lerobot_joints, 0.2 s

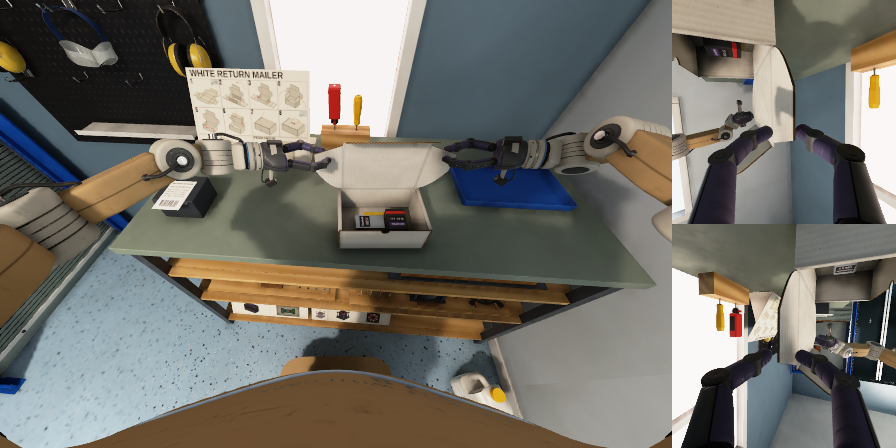R joints 78 43 -76 39 -50 61 -54, 577 -284 201, 36 90 -24, -93 37 0, 27, tips 0 -22 146, 0 21 147. L joints 69 30 -71 74 -25 19 -28, 574 33 199, 37 -90 -24, 93 38 0, 26, tips 0 21 146, 0 -21 147. Torso joints 519. Base. Head 0 52. Camera 97 -1 532, 62 0 -79, 0 -100 0
{"right_j1.pos": 77.8, "right_j2.pos": 42.9, "right_j3.pos": -76.0, "right_j4.pos": 39.4, "right_j5.pos": -50.1, "right_j6.pos": 61.0, "right_j7.pos": -54.2, "right_grip.pos": 21, "right_thumb_x.pos": 0.0, "right_thumb_y.pos": -22.1, "right_thumb_z.pos": 145.7, "right_index_x.pos": 0.0, "right_index_y.pos": 21.0, "right_index_z.pos": 146.8, "left_j1.pos": 68.6, "left_j2.pos": 30.2, "left_j3.pos": -71.2, "left_j4.pos": 73.9, "left_j5.pos": -24.8, "left_j6.pos": 19.3, "left_j7.pos": -28.1, "left_grip.pos": 20, "left_thumb_x.pos": 0.0, "left_thumb_y.pos": 21.4, "left_thumb_z.pos": 146.2, "left_index_x.pos": 0.0, "left_index_y.pos": -20.9, "left_index_z.pos": 146.7, "t1.pos": 519.4, "forward.pos": 0.0, "left.pos": 0.0, "turn_left.pos": 0.0, "pan.pos": 0.0, "tilt.pos": 51.6}

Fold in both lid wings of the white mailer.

{"right_j1.pos": 77.8, "right_j2.pos": 42.7, "right_j3.pos": -76.0, "right_j4.pos": 39.4, "right_j5.pos": -50.0, "right_j6.pos": 60.9, "right_j7.pos": -54.1, "right_grip.pos": 21, "right_thumb_x.pos": 0.0, "right_thumb_y.pos": -22.0, "right_thumb_z.pos": 145.7, "right_index_x.pos": 0.0, "right_index_y.pos": 21.1, "right_index_z.pos": 146.9, "left_j1.pos": 68.6, "left_j2.pos": 29.9, "left_j3.pos": -71.2, "left_j4.pos": 74.1, "left_j5.pos": -24.7, "left_j6.pos": 18.9, "left_j7.pos": -28.0, "left_grip.pos": 21, "left_thumb_x.pos": 0.0, "left_thumb_y.pos": 21.3, "left_thumb_z.pos": 146.1, "left_index_x.pos": 0.0, "left_index_y.pos": -21.1, "left_index_z.pos": 146.8, "t1.pos": 519.4, "forward.pos": 0.0, "left.pos": 0.0, "turn_left.pos": 0.0, "pan.pos": 0.0, "tilt.pos": 51.6}
